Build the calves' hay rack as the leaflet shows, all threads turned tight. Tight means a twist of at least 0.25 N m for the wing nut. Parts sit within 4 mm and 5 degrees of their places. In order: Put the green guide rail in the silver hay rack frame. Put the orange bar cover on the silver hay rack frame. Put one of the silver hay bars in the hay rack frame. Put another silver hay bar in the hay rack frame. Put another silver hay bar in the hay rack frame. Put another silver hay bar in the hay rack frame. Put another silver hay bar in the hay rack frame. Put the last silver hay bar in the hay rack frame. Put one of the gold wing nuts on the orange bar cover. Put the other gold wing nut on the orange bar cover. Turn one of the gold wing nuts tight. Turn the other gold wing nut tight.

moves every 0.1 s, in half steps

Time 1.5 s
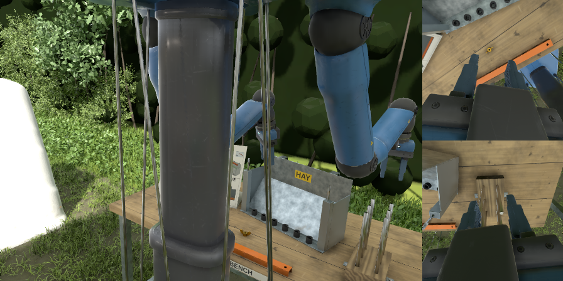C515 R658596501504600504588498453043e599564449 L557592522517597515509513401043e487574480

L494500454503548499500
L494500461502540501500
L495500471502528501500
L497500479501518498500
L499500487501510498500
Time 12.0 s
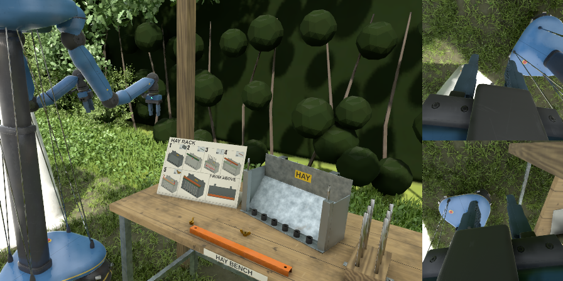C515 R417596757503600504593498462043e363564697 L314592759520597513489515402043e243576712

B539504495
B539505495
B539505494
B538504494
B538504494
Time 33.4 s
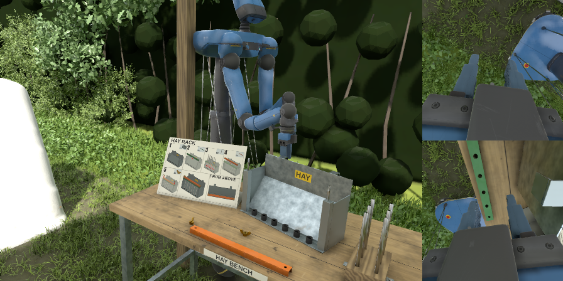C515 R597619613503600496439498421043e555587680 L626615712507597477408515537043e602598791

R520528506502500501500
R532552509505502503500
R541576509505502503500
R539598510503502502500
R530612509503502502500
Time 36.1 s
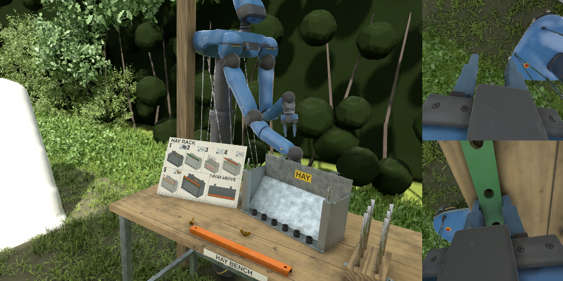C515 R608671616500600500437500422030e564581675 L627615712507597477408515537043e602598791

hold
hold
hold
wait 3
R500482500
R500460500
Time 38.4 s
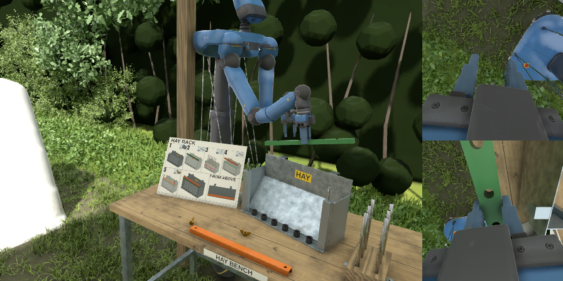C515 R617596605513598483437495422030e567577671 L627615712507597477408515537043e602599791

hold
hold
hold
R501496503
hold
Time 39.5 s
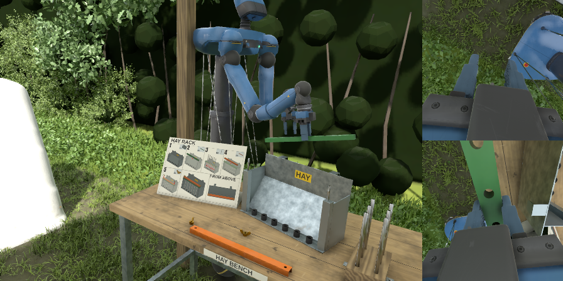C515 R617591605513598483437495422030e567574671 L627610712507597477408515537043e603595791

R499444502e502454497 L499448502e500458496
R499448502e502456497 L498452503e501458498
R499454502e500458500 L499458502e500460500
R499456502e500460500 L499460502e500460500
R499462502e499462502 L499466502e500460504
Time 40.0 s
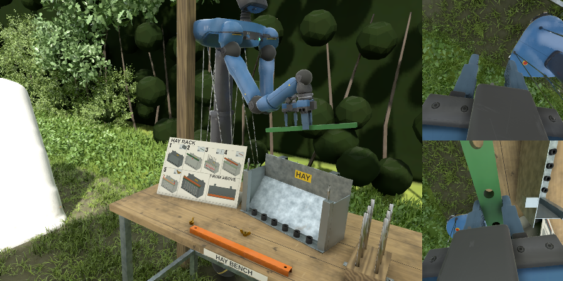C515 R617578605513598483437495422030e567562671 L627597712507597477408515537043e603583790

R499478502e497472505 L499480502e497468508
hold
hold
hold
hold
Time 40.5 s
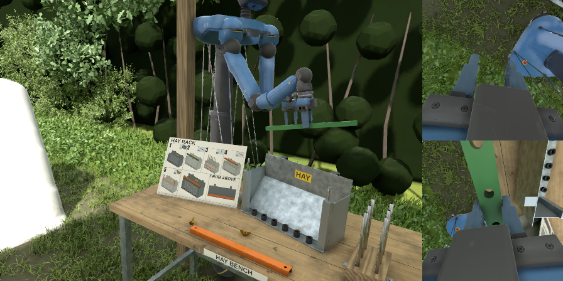C515 R617577605513598483437495422030e567558671 L626596712507597477408515537043e602579792

hold
B498503504
B493510513
B485519526
L503498511 B479527537
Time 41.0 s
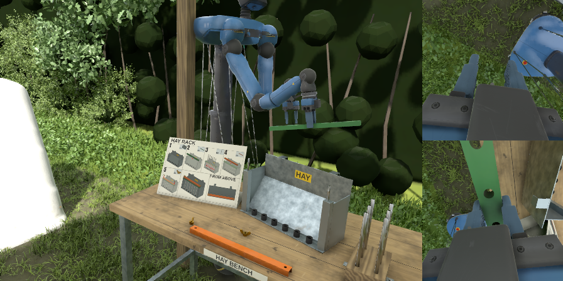C515 R626578614514598484442495419030e571558677 L630597721508597479406515532043e602579799

B474533545
B472536549
B471536549
B474532545
B479526538
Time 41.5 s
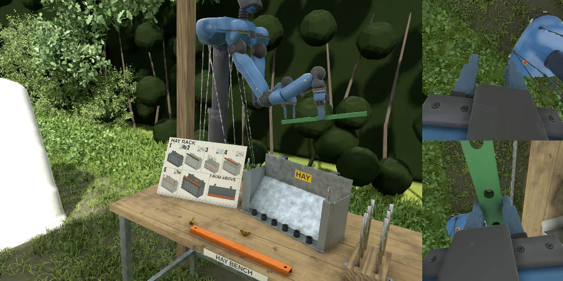C515 R652576658516598486457494410030e587558707 L637596764512597479402515514043e595579832

B485519528
B491511516
B497503506
B498500503
B495501506
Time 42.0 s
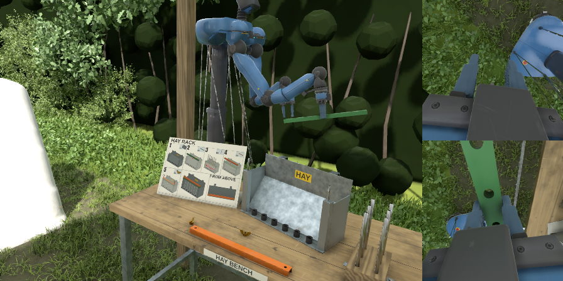C515 R657577667517598487461495408030e591558716 L637596772513597480402515510043e592579842

B490503510
B485505514
B481506517
B478507520
B475507524
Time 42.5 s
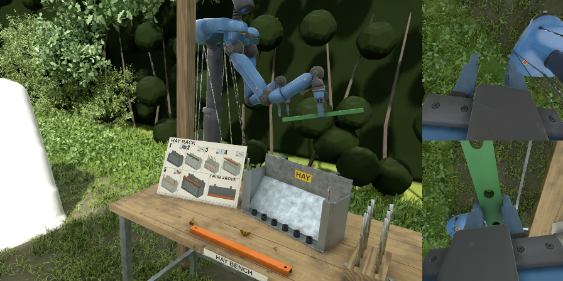C515 R658577681518598488467494406030e589558724 L631596785514597481401515503043e583579850

B471508527
B468508530
B465509533
B462509537
B459511540
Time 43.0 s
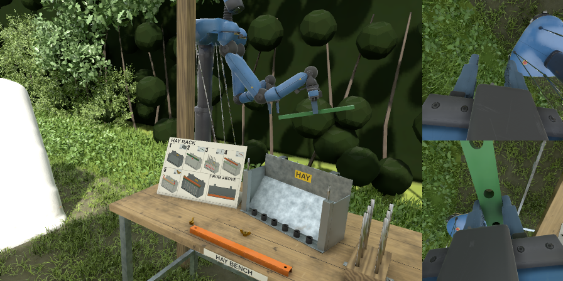C515 R658577707519598491480495402030e584558741 L618596807517597483402515491043e562579865

B456511543
B453512545
B450512548
B447513551
B445513553
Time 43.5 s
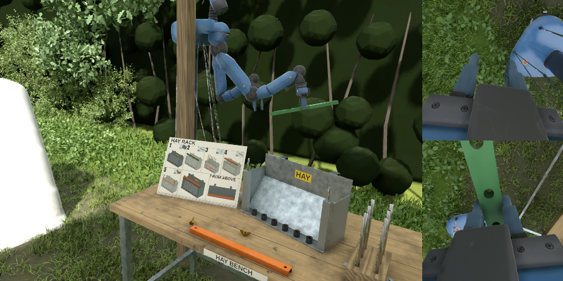C515 R651577746521598494498495400030e573558765 L593596836519597487405515473043e529579882

B442514555
B440515557
B438515559
B437515561
B434515563
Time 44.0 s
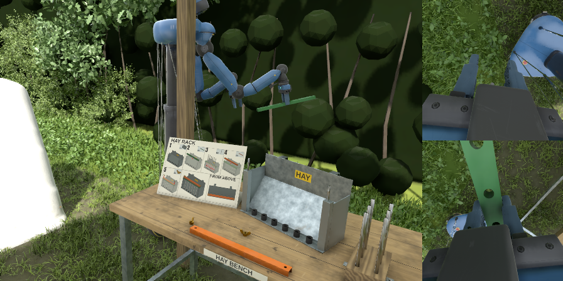C515 R633577791521598499521494402030e553558791 L556596865522597491414515452043e484579896

B433515564
B431515565
B431516566
B430517567
B429516568
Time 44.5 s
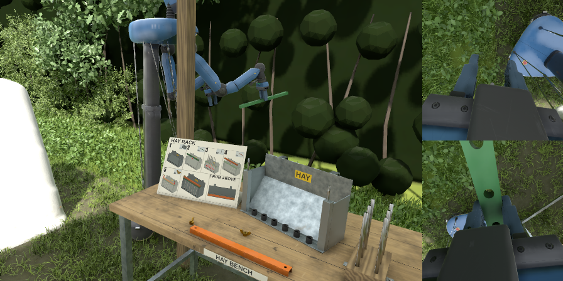C515 R601577834521598504545494411030e524558814 L508596887524597497429515432043e431579898

B428516569
B427516569
B428517569
B427517569
B428516569
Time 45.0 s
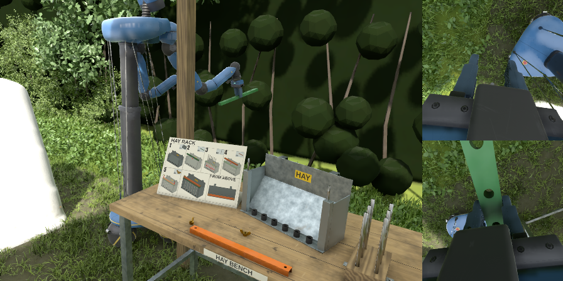C515 R557577869519598510567494426030e488558829 L454596896524597503449515415043e377579886

B428516569
B429516569
B429516568
B430516566
B431516565
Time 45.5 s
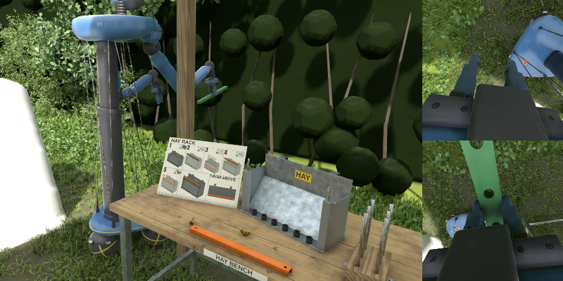C515 R507577891516598514584494446030e451558835 L400596890522597509473515405043e328579860

B433516564
B434515563
B436515561
B438515560
B440515558
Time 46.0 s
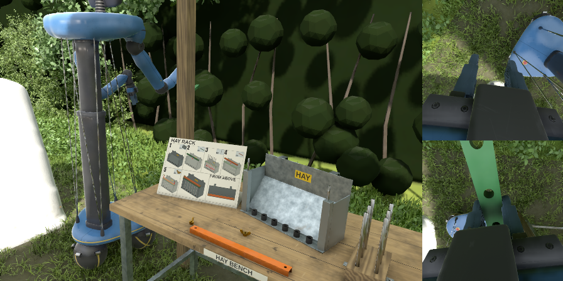C515 R462577899512598518594494465030e416558831 L358596874519597514494515401043e291579826

B442514556
B444513553
B447513551
B449513549
B452512546
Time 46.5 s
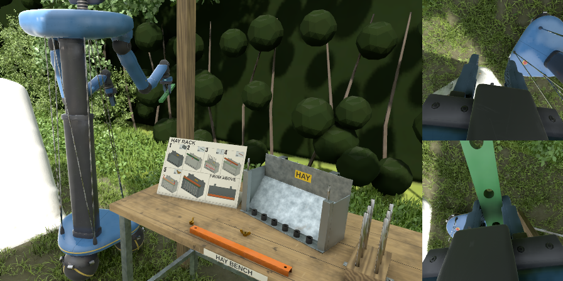C515 R416577897508598520599494487030e388558821 L320596850516597518516515403043e266579791

B455511543
B458511540
B461510538
B464509535
B468508531
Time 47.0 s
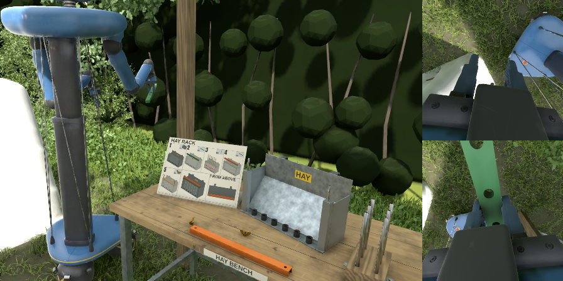C515 R386577890505598521600494501030e369558810 L298596829513597520530515406043e253579762

B471508528
B474507525
B478506522
B482505518
B485505514
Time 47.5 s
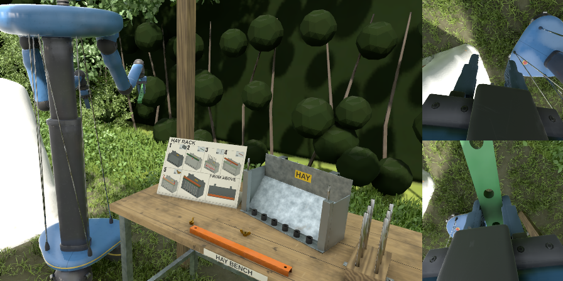C515 R369577883503598521599494510030e358558803 L287596816511597521538515409043e247579744

B489504511
B492502507
B496501504
B498500501
B495500499
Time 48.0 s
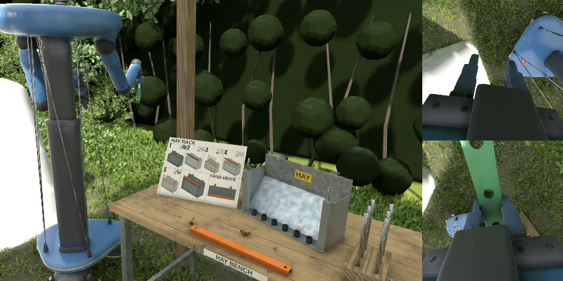C515 R366577882503598521599494512030e355558800 L284596812511597521540515410043e246579739

B489500497
B483500496
B477500495
B472500494
B467501493
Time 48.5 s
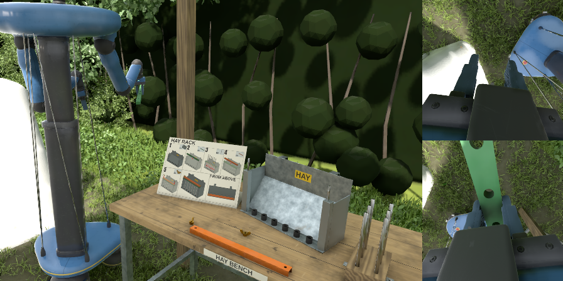C515 R370577869503598521599494510030e358558789 L287596801511597521538515409043e248579730

B462501492
B457500491
B453500489
B449501488
B445501488
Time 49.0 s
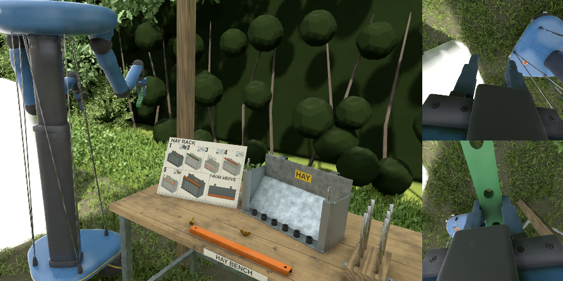C515 R379577841504598521600495506030e363558762 L294596776512597520535515407043e251579707

B441500487
B438501486
B435501486
B433501485
B431501485
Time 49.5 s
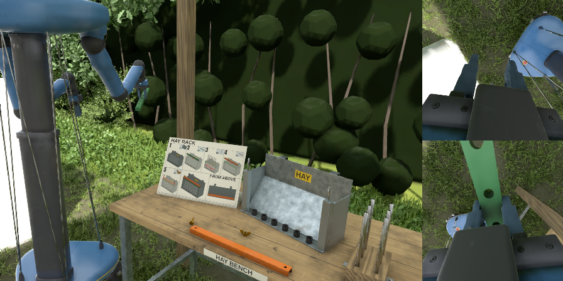C515 R389577800505598521600495500030e369558724 L300596740513597520530515406043e254579675

B430501484
B428501484
B428501484
B427501484
B428501484
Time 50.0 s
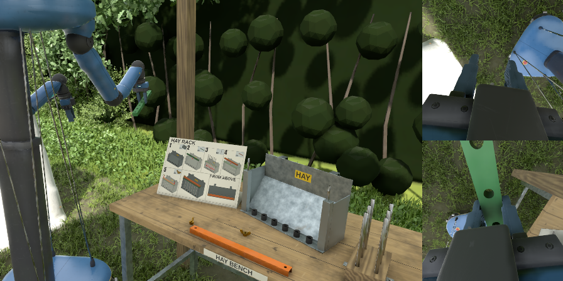C515 R398577754507598521600495494030e373558680 L305596700514597519524515404043e255579638

B429501484
B430501485
B431501485
B433501485
B436501486
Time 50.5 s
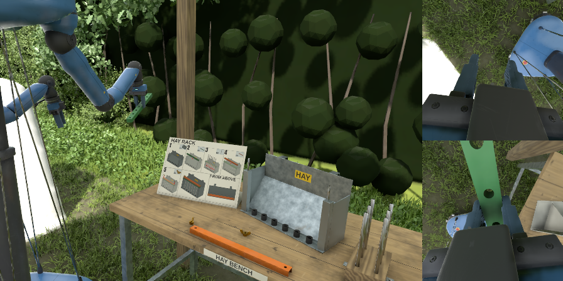C515 R403577710508598520599495488030e374558637 L308596661515597518518515403043e254579602

B439501487
B442501487
B445500487
B449500489
B454500490
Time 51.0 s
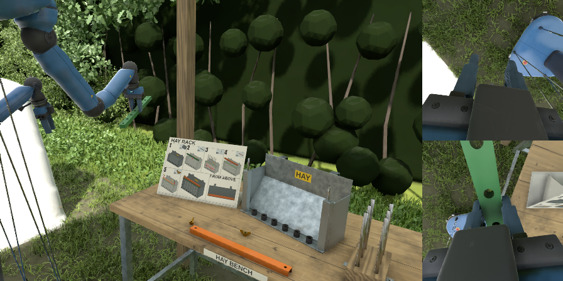C515 R406577674509598520599495484030e373558601 L308596630516597518513515402043e251579572

B458501491
B463501491
B468500493
B474500494
B479500496
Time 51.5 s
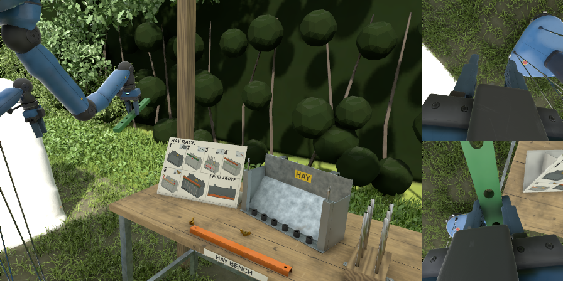C515 R406576652509598520598495481030e372558579 L308596611517597517511516402043e249579554

B484500496
B490500498
B496500499
hold
hold
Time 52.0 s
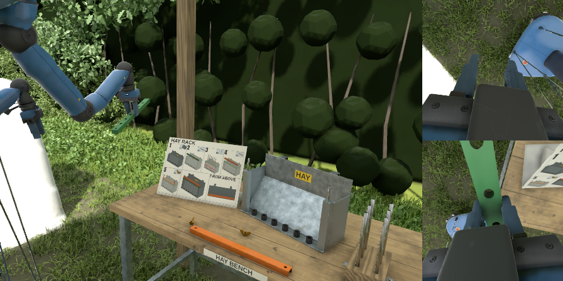C515 R407577649509598519598495480030e371558574 L308596608517597517510515402043e248579550

B500499500
B500496497
B501491494
B502485491
B504479487
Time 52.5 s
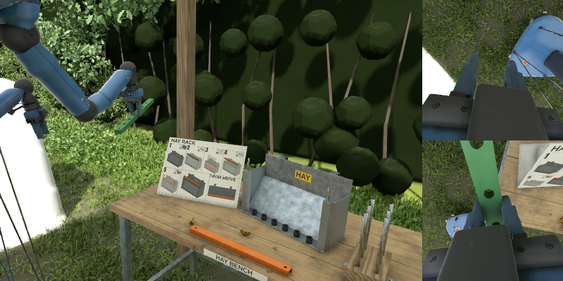C515 R413576646510598519597494478030e376558573 L314596607518597517508515402043e253579550

B505473483
B506468481
B506464478
B507460475
B507456472
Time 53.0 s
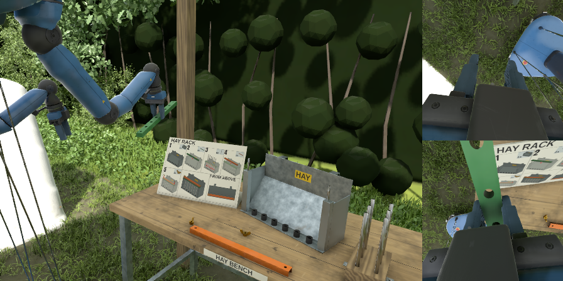C515 R445577635511598518595494470030e399558565 L342596605519597515500515401043e275579552

B508451470
B508447467
B509444465
B509442463
B509439462
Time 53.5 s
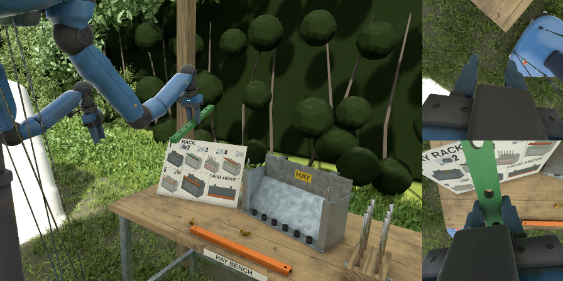C515 R491577610514598516590495458030e435558548 L386596594520597512486515402043e310579552

B509437461
B510436460
B510435459
B510434459
B510433459
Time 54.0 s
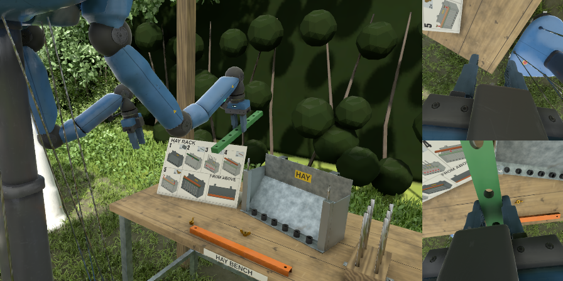C515 R541577574516598514583495444030e475558522 L434596575522597509471515405043e352579545

B510433459
B510434459
B510436460
B510438461
B509440462
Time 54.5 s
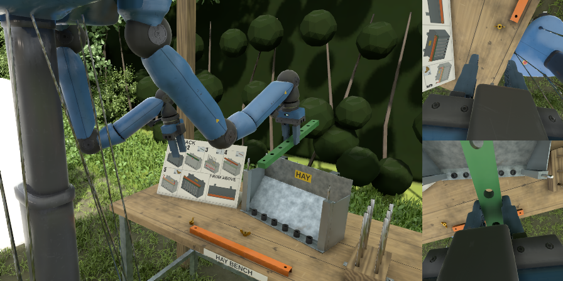C515 R584577531518598512573495432030e511558490 L478596549523597506457515411043e393579532

B509443464
B509446466
B508449468
B508452471
B507457473
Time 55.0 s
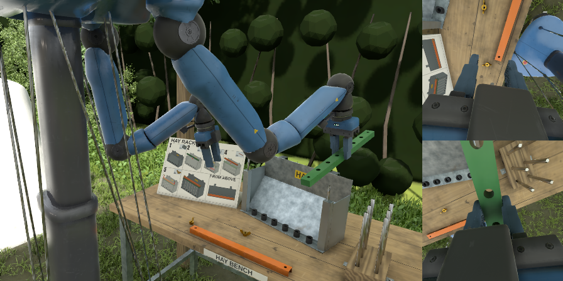C515 R613577492519598509564495423030e536558459 L510596523523597503446515417043e425579516

B507461476
B506466478
B505471482
B504476485
B503481489
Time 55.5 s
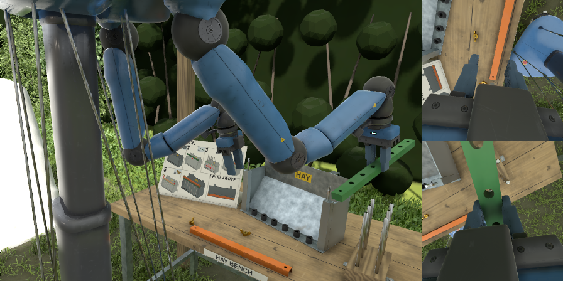C515 R628577468520598508558495419030e550558439 L528596506524597501440515421043e443579504

B503487492
B502493495
hold
hold
hold
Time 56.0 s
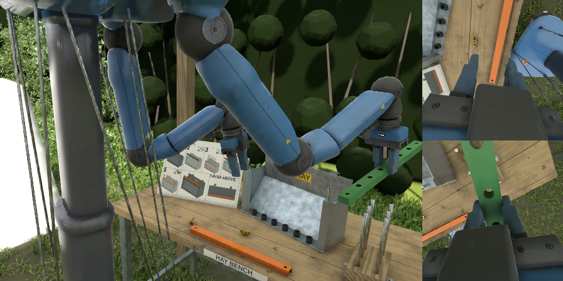C515 R630577464520598508557495418030e552558435 L530596503524597501439515422043e447579502

hold
hold
hold
hold
hold
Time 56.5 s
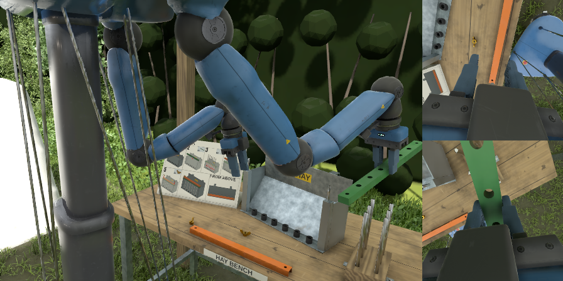C515 R630577464520598508557495418030e552558435 L530596503524597501439515422043e447579502

hold
hold
R497502501e500506500 L497506501e500506500
R498516499e500520500 L498520499e500520500
R498534499e500534500 L498536499e500534500
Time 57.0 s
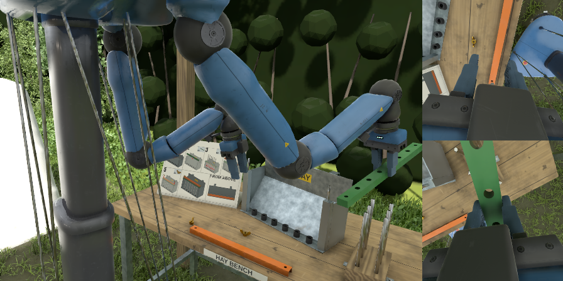C515 R629580464520598508557494418030e552560435 L530600503524597501439515422043e447581502

R498544499e498542499 L500544500e497542501
R500544500e498542499 L500546500e497542501
R500538500e500540500 L498542499e498540499
R497526501e503536502 L498530499e504540500
R496510500e503522502 L497512501e507526500
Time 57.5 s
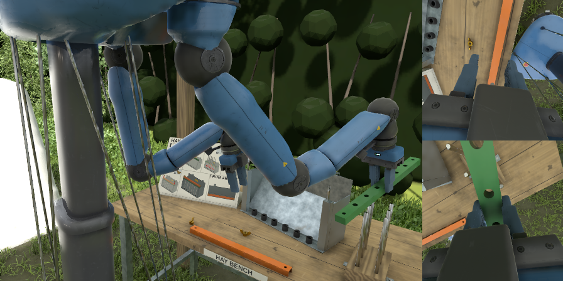C515 R629591464520598507557495418030e552572435 L530611503524597501439515422043e446593502

R498498499
hold
R498496499
hold
L500502500
L500514500499500502500
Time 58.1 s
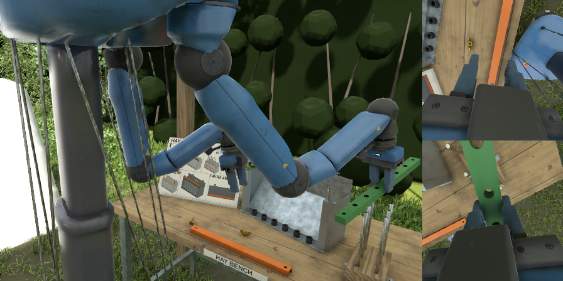C515 R630591464520598508557495418030e552573435 L530610503524597501439515422043e447594502

L498528499500500504500
L497548501500500507500
L499570502501500510500
L498592503500498512500
L498606503500498514500
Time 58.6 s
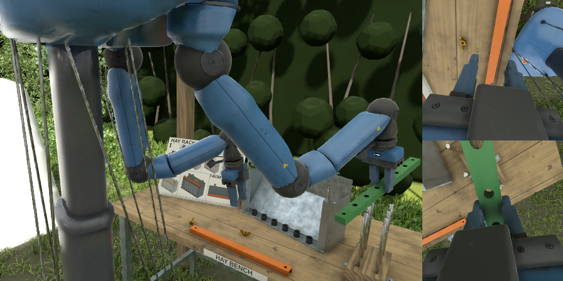C515 R629591464520598508557495418030e552573435 L530627504516599500439510422043e445594502

L499610502500498514500
L499610502500498514500
L497598501499498513500
L497580501498500511500
L499558502500500507500
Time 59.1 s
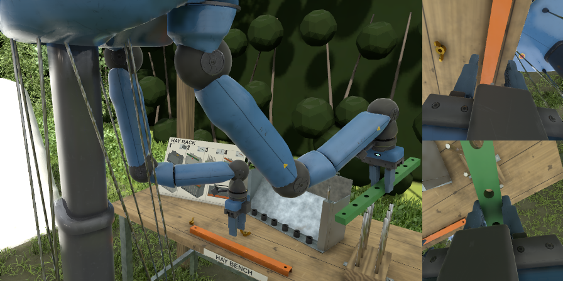C515 R630591464520598508557495418030e552573435 L530653504503600500439502421043e449593502

L499538502
L500518500499500502500
hold
hold
hold
hold
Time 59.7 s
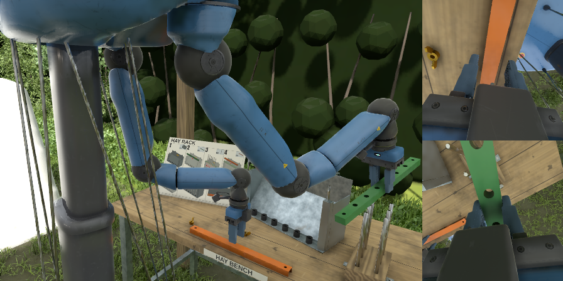C515 R630591464520598508557495418030e552573435 L530661504500600500439500421043e450593502

hold
L497498498
hold
hold
hold
L499512502
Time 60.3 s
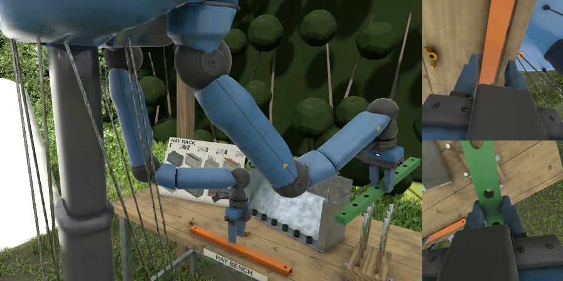C515 R630591464520598508557495418030e552573435 L530661504500600500439500421043e450593502

L499528502
L500538500501498498500
L500542500
L500534500
L500522500
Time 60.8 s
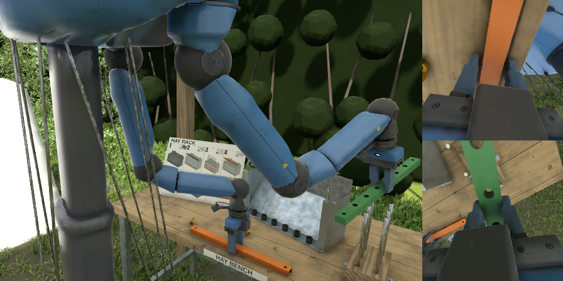C515 R630591464520598508557495418030e552573435 L530671504500600500440500420043e452593502

L500510500
hold
hold
L497498501500500500460
L497500501502500501460
L498500499500500500460
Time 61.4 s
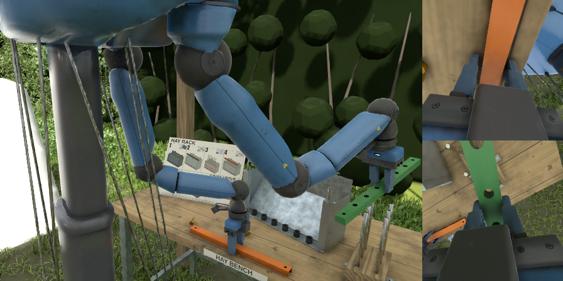C515 R630591464520598508557495418030e552573435 L530672504500600501440500420043e452593502

hold
L500500500500500500500
L500500500500500500470
hold
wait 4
L498482499
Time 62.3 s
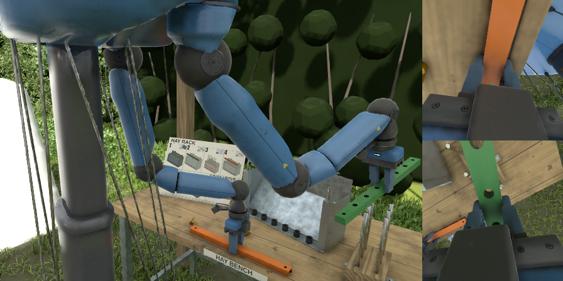C515 R629591464520598508557495418030e552573435 L530672504500600500440500420030e452593502

L498462499
L500434500
L502408501
L507388500
L513378499
